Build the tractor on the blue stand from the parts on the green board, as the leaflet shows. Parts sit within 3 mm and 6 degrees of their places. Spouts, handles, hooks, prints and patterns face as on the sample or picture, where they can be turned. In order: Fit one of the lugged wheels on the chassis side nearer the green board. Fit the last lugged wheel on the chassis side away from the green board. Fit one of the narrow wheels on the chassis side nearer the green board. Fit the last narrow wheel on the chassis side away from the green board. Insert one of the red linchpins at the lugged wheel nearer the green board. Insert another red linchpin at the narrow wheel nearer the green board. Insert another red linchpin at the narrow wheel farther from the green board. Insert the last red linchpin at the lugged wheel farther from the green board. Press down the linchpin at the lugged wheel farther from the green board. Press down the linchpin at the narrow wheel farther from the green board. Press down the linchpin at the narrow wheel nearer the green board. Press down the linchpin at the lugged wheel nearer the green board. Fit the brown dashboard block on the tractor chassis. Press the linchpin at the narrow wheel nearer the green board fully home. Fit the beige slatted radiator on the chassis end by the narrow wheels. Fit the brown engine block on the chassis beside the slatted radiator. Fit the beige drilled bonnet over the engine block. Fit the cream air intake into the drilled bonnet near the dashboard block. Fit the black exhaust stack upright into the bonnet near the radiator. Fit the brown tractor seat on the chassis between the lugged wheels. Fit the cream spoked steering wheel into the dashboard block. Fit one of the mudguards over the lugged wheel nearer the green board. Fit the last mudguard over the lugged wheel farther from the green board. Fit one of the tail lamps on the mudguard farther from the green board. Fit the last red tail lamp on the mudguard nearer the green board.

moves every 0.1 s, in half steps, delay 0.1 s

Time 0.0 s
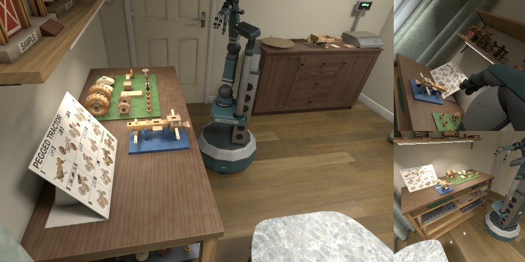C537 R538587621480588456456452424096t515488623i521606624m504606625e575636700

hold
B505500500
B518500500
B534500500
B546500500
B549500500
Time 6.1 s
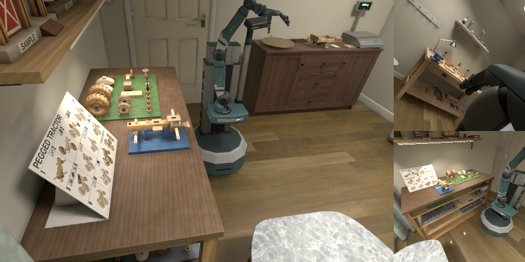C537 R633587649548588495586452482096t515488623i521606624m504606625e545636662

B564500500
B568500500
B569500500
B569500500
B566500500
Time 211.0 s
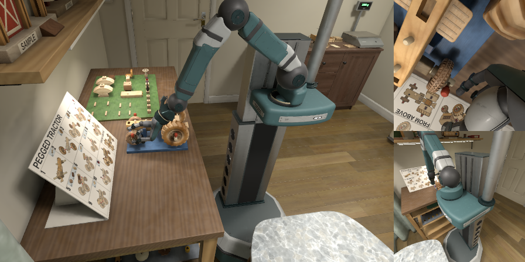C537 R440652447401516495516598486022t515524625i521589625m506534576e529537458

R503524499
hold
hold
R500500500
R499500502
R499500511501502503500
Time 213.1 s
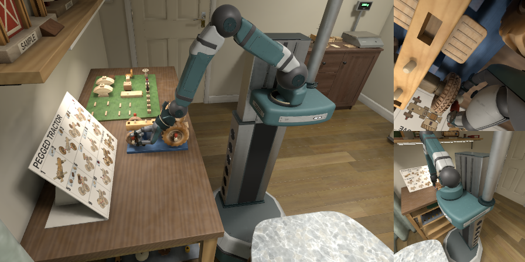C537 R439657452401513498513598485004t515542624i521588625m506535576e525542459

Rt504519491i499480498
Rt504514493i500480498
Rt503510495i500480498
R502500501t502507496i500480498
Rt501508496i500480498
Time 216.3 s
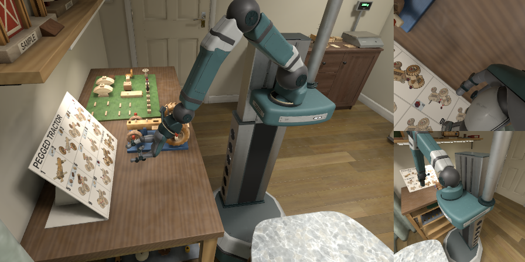C537 R447644411405511471514598490022t515525624i521589625m506534576e536534445

R523474392499480502500
R524476390499480502500
R524476390501480503500
R524476390501480503500
R524476390499482502500
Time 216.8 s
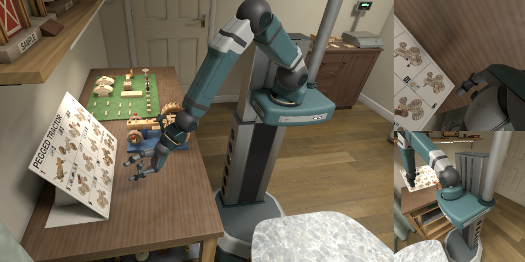C537 R453637382411509454514599492022t515525624i521589625m506534576e541533435

R524476390499482502500
R523474392501482503500
R523476397501484503500
R520480414499486502500
R516486436499490502500
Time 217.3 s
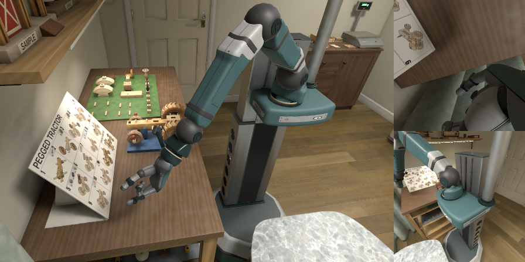C537 R459631355419508441514599495022t515525624i521589625m506534576e546536426

R508492463500494500500
R504496484
hold
hold
hold
B497500500
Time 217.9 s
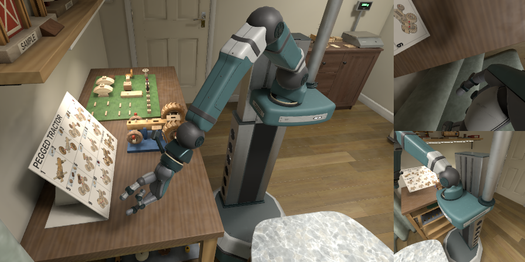C537 R460630348421508439514599495022t515525624i521589625m506534576e547537423

B491500500
B484500500
B476500500
B469500500
B462500500
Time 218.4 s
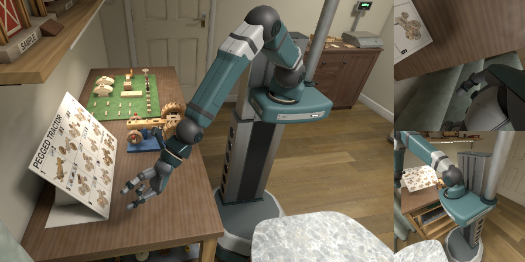C537 R459630354421508439514599495022t515525624i521589625m506534576e546537429

B456500500
B451500499
B445500499
B440500500
B436500500
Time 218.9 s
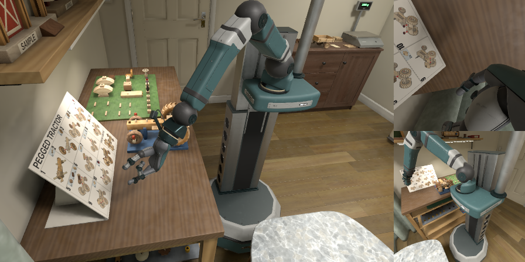C537 R455630377421508439514599495022t515525624i521589625m506534576e542537453

B432500500
B430500500
B427500500
B426500500
B425500500
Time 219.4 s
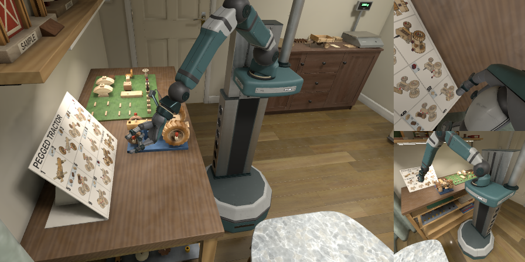C537 R449630413421508439514599495022t515525624i521589625m506534576e535537488

B426500500
B427500500
B429500500
B431500500
B434500499
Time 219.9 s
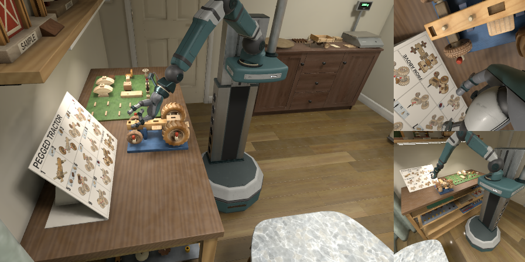C537 R442630451421508439514599495022t515525624i521589625m506534576e528537526

B438500499
B443500500
B448500500
B454500500
B460500500
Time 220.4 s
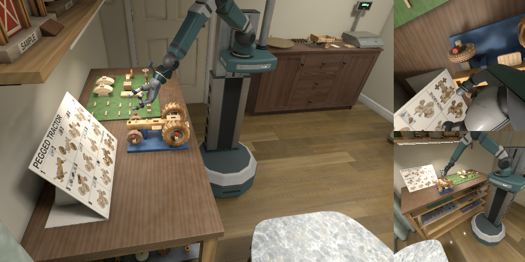C537 R436630483421508439514599495022t515525624i521589625m506534576e523537558

B467500500
B473500500
B481500500
B488500500
hold
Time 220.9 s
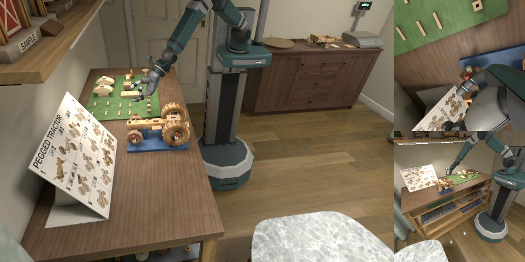C537 R433630499421508439514599495022t515525624i521589625m506534576e520537574

hold
R501504498 B500500500
R500520500
R502538501
R503554499
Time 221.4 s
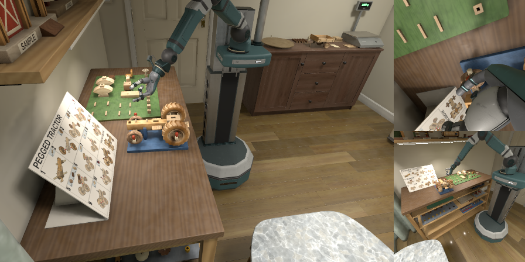C537 R433631500421508439514599495022t515525624i521589625m506534576e519538575

R504562497
R505564498
R504564500
R505562498
R504560497
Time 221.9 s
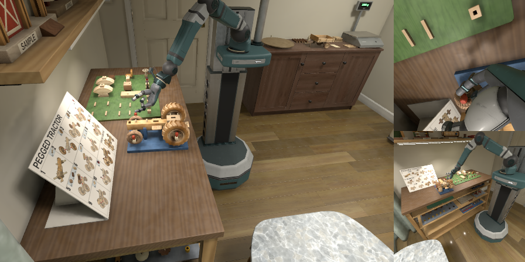C537 R434647500421508439514599495022t515525624i521589625m506534576e515547570

R503548499
R502534501
R502516501
R500506500
hold
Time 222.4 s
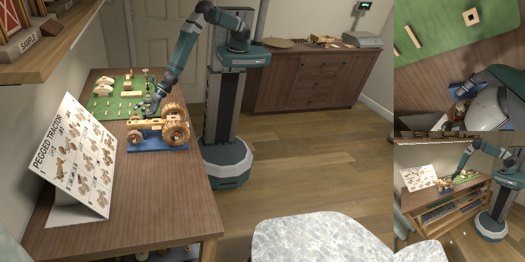C537 R434658500422508438514599495022t515525624i521589625m506534576e512555568

hold
R504498488502498501500
R505496478502496501500
R505498473500496500500
R502498479
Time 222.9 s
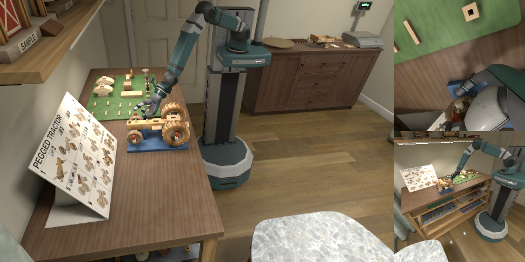C537 R435658497423508437514599496022t515525624i521589625m506534576e513555567

R502498488500498500500
hold
hold
R500500500
Rt500506500i500494500
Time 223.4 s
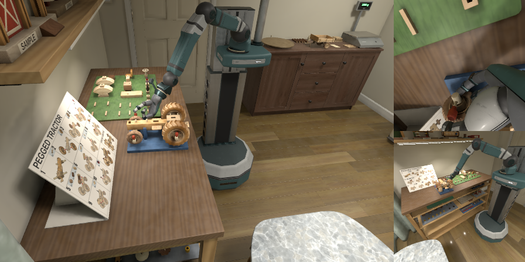C537 R435657494423508436514599496022t515525624i521589625m506534576e513556566

Rt501518499
Ri500495500
Rt501516498i500493500
Rt503524493i500490500
Rt504530489i500486500
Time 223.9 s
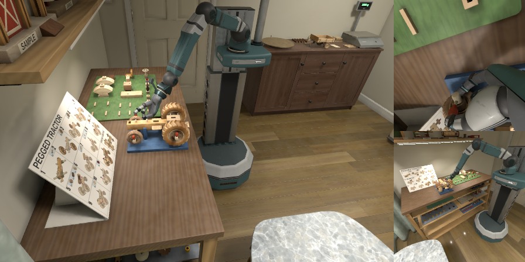C537 R435657494423508436514599496009t515537625i521587625m506534576e513556566

Rt504530488i499483500
Rt504526488i499482499
Rt503522490i498480498
Rt503517492i499480498
Rt502513494i499480498
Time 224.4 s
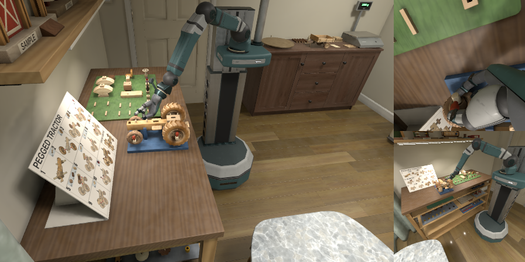C537 R435657494423508436514599496003t515543624i521587626m506536576e513556566

Rt502510495i499480498
Rt502509496i499480498
Rt501496501i499490500
Rt503479501i500495500
Rt505480500i500501500
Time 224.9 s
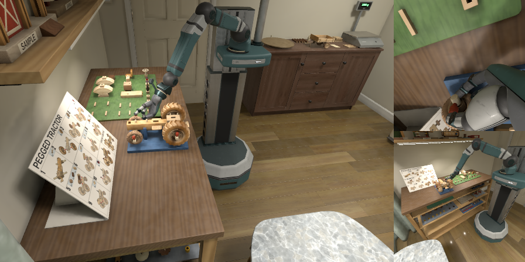C537 R435658494423508436514599496006t515537625i520583626m506535576e513556566

Rt503480499i501507500
Rt498489500i501512499
Rt496497501i501513499
Rt496503501i500505500
Rt498507500i500497500
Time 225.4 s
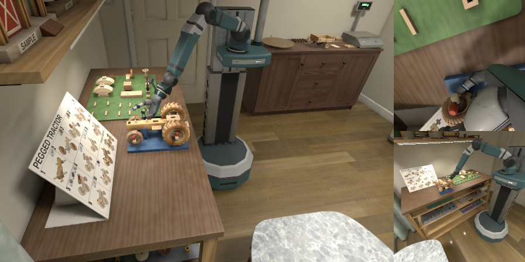C537 R435657494423508436514599496034t516516625i522596625m506534576e513556566

Rt499507499i499493500
Rt500505499
hold
Rt500502500
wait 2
R498500499
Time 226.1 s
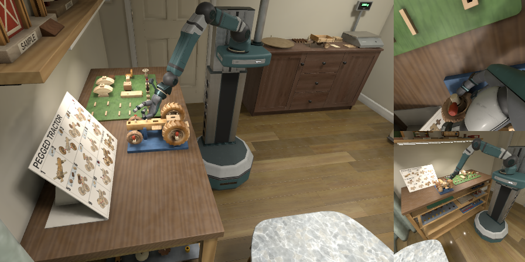C537 R435658494423508436514599496023t515525625i521590625m506534576e513556566

R496500498
R496500498
hold
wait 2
Rt501519498i500493500
Rt502521498
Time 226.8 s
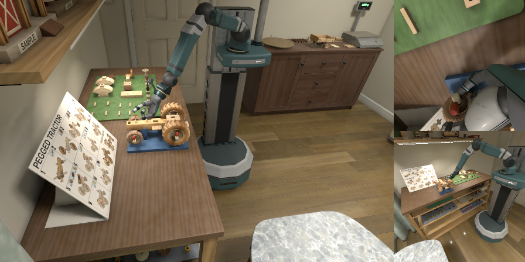C537 R434658494423508436514599496023t515525625i521590625m506534576e513557566

hold
Ri501492501
Rt501510497i501489501
Rt501512495i500485500
Rt501513495i499483499
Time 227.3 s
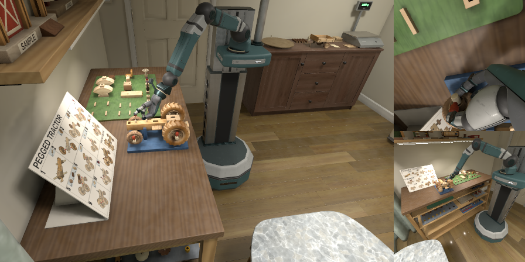C537 R435658494423508436514599496005t516540624i522586626m506535576e513556566

Rt501514494i499482498
Rt502515494
Rt502517493i498482498
Rt502518492
Rt503520492
Rt503504498i499492500
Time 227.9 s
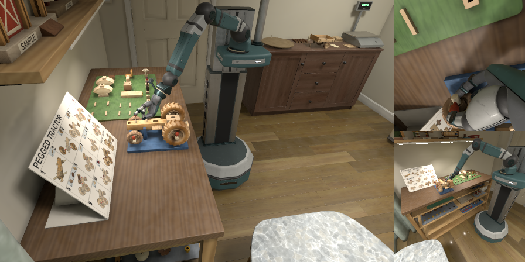C537 R435658494423508436514599496003t515541624i521585626m506535576e513556566

Rt504487499i499495500
Rt506489498i499498501
Rt506487498i500501501
Rt499487500i501504500
Rt495492502i502505499
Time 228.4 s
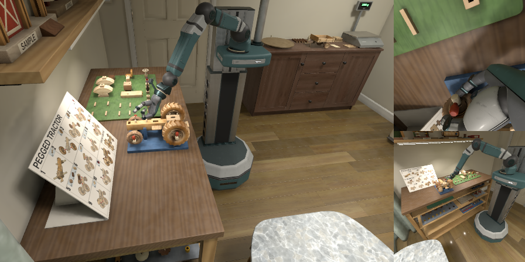C537 R435658494423508436514599496017t522529622i520587626m506534576e513556566

Rt494497502i502504498
Ri502502499
Rt499502501i500499500
hold
Rt500501500i499498500
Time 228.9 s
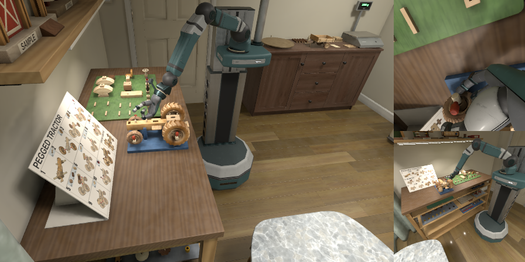C537 R434657494423508436514599496024t516524624i522591625m506534576e513557566

Ri499499500
hold
R501500503
R499500515500502500500
R495498527500504500500
R495486527
R503470524500502500500
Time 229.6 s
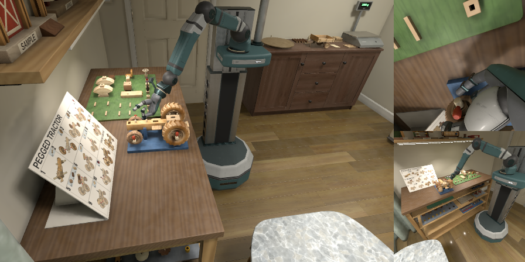C537 R434657498422508438514599495022t516525624i521589625m506534576e512555567

R525452522
R550444522500498500500
R573452525500494500500
R587470528500492500500
R593486529500492500500
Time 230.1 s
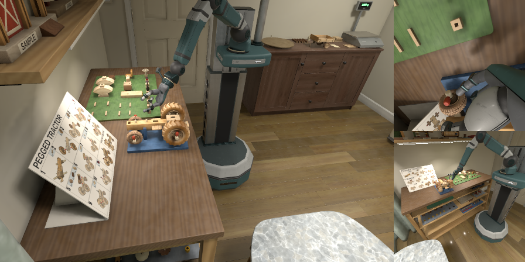C537 R446646504424508436514599496022t516525624i521589625m506534576e518542571

R595496530500490500500
R595502530500490500500
R592504528500490500500
R577512525500492500500
R562520519500492500500
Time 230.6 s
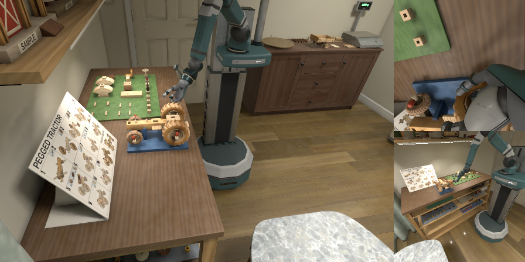C537 R470645512429508430514599497022t516525624i521589625m506534576e528532574

R536530510
R514532503
R501522498
hold
hold
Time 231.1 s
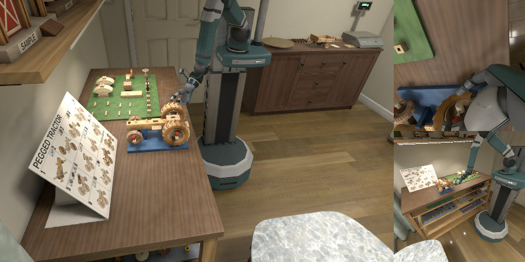C537 R476651513431508428514599497022t516525624i521589625m506534576e528534571

hold
R504500488500498500500
R505498478500496500500
R505498473500496500500
R503498477
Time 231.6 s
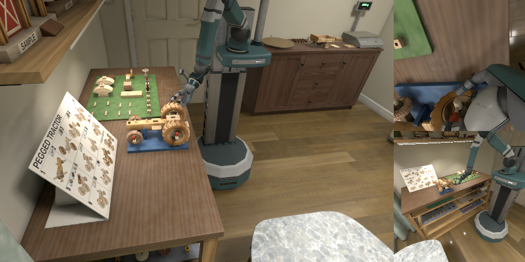C537 R477651510432508427514599497022t516525624i521589625m506534576e529534570

R503500486500498500500
hold
hold
hold
Rt500514500i500494500
Rt500520498
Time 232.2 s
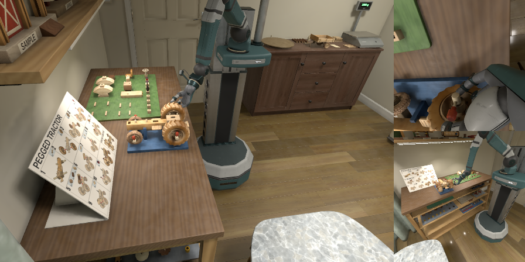C537 R478651508433508426514599498022t516525624i521589625m506534576e529535569

Rt501518498i500495500
Rt502523494i500494500
Rt503528490i499491500
Rt504529488i500488500
Rt504529487i499483500
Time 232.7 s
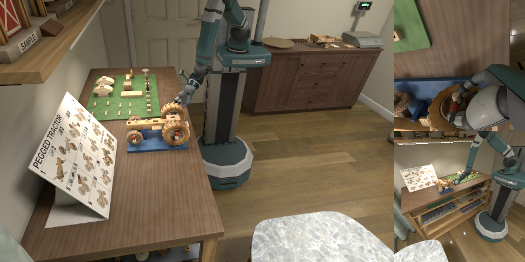C537 R478651508433507426514599497003t515543623i521588625m506535576e529535569

Rt504526488i500481499
R498502499t503521489i500480498
Rt502517492i500480498
Rt500513493i500480498
Rt499511495i500480498
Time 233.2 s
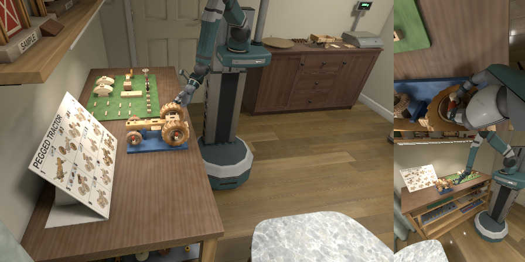C537 R478651508433508426514599498000t517545623i521585625m506535576e529535569

Rt498509495i499480497
Rt497496501i500493500
Rt498479502i499499501
Rt502479501i500507501
Rt503479500i501515499
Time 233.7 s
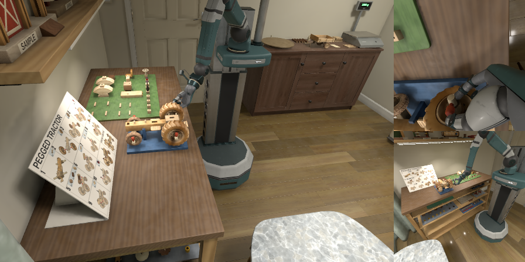C537 R478651508433508426514599498012t514532625i521582626m506534576e529535569

Rt500487500i501518498
Rt498496500i501511498
Rt499504500i500498500
Rt500507500i500492501
Rt500506500i499492501
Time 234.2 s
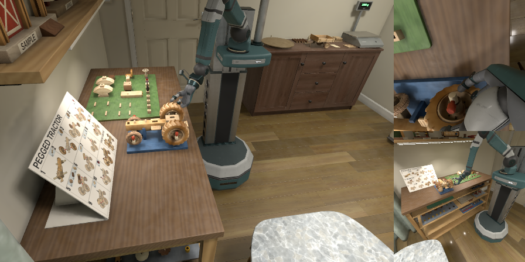C537 R478651508433508426514599498031t515519625i522595625m506534576e529535569

Rt500504499
hold
hold
R497502514500502500500t500501500
R493500530498506499500
R489486537496512495500
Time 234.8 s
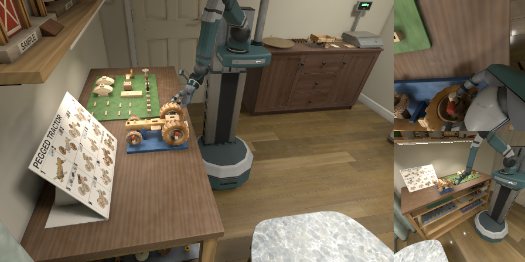C537 R477651509433508426514599498023t515524624i521590626m506534576e529535569

R483470536494518490500
R470472541486532479500
R455482547478546468500
R446492551474554464500
R446496551472556463500
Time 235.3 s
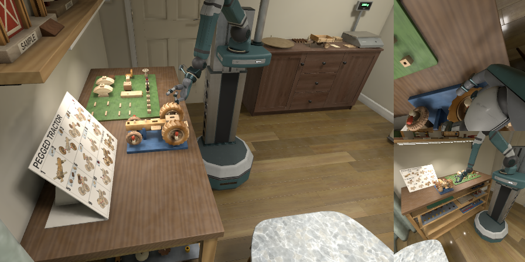C537 R471647520419512443526595483022t515525624i521590626m506534576e528529576

R446496551471556465500
R444496550470558466500
R444496552470558466500
R444496552469558468500
R444496552471558469500
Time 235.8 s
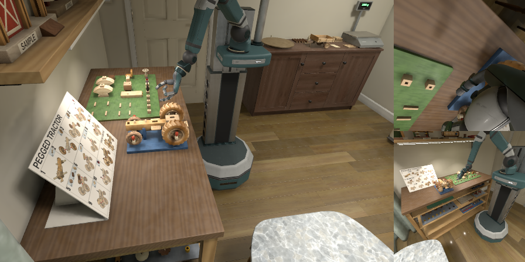C537 R456646535406531483535574443022t515525624i521590626m506534576e524527583

R444496552470558471500
R442496551469558473500
R442496551468558474500
R442496551468560474500
R443496553468560474500
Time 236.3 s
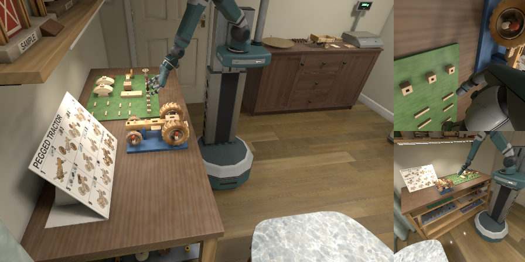C537 R441646549419555519512547412022t515525624i521590626m506534576e519527590

R443494553467560476500
R441494553466560480500
R440496554467560481500
R441498557467560481500
R441496557466560482500
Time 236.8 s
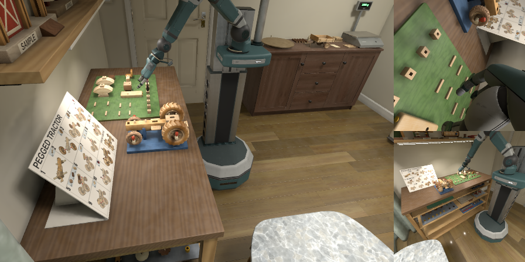C537 R427646563449579535468521408022t515525624i521590626m506534576e513530596

R441496557465562484500
R442496560465562484500
R442498560464562486500
R441498561466562487500
R443498561466560487500
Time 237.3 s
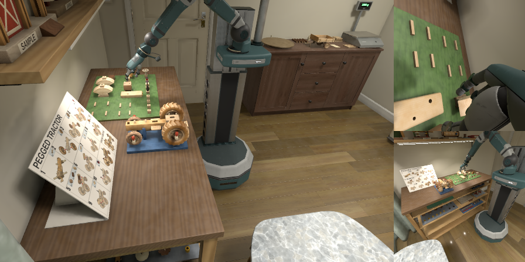C537 R413646578482594527424504435022t515525624i521590626m506534576e505535604

R446498560467558490500
R451502555469554490500
R463510540478538495500
R482522522488520498500
R494518508496508500500
